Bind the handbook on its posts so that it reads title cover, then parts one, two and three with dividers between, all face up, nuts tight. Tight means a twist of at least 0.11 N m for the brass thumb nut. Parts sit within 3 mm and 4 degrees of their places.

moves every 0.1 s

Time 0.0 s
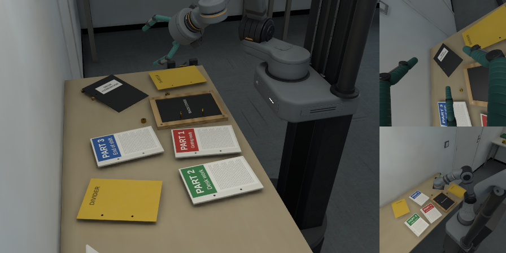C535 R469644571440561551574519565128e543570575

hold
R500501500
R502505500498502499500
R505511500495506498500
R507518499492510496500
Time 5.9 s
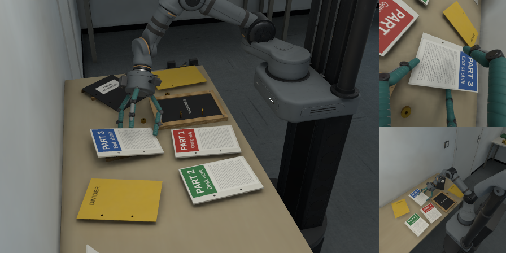C535 R453695514494565424494424436128e496602579

R501498501484494503500
R501498502484495502500
R501498503483495501500
R501499503483495501500
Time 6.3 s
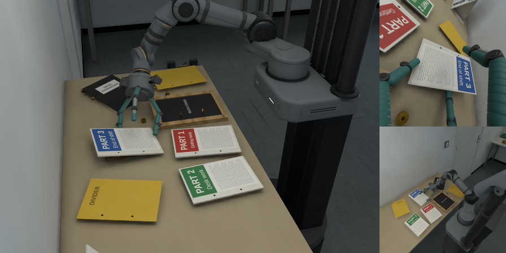C535 R453694515500544410500410456127e492614586

R500499502485496500495
R498495502489500495500
R495491500492503489483
R492490500494504488500
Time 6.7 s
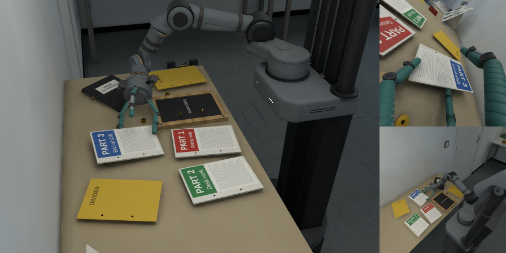C535 R452691515503529404489405471113e488623590

R490493503495504488481
R490495505495504488500
R490496504495504488479
R490497503497503488500
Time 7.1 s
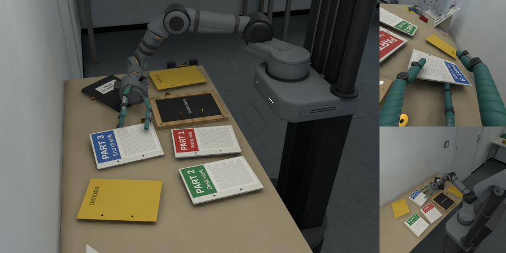C535 R448689517503522402470407478087e485627591

R491498502498503488482
R491498502499503488500
R492499502500503489478
R492501501501503489500
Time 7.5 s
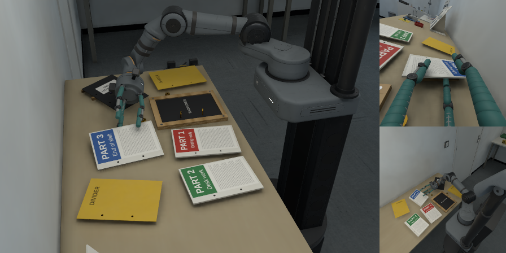C535 R444688518503521402453414481063e483629591

R493503501501503488481
R493504501500503488500
R493504501500503488479
R494505501500503488500
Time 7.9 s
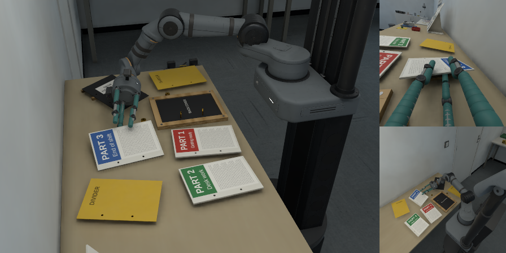C535 R441690518503521402437425482038e480632591

R495505501501503488482
R496506501501503488500
R495506501500504489466
R496506501500504489500
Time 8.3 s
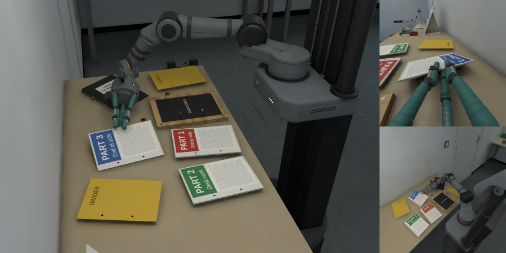C535 R439693519502521402423438485014e479634590

R497506500500503489500
R498504500500501493500
hold
R500497500
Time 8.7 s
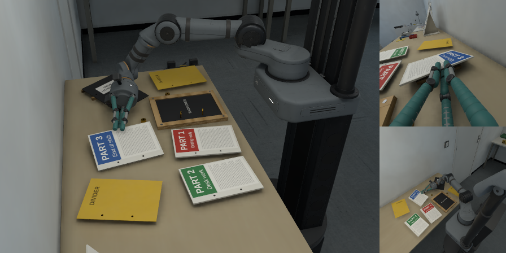C535 R438694519502521402418445486011e478636590

R501495501
R500492501
R500488500
R501485499
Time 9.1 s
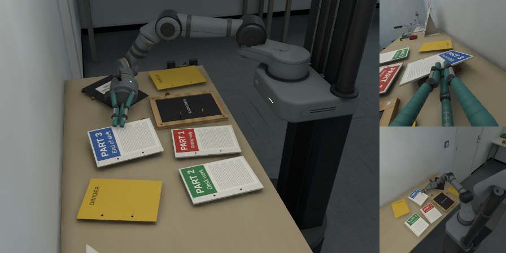C535 R438690519502521402418444487010e478633590

R500484500
R500490500
hold
hold
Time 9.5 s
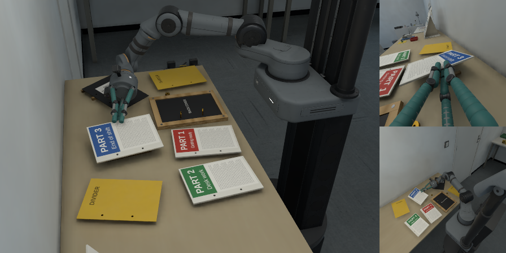C535 R438687519502521402418444486010e479629590

hold
R509492511499501500500
R519486522499502499500
R527483532499503499500
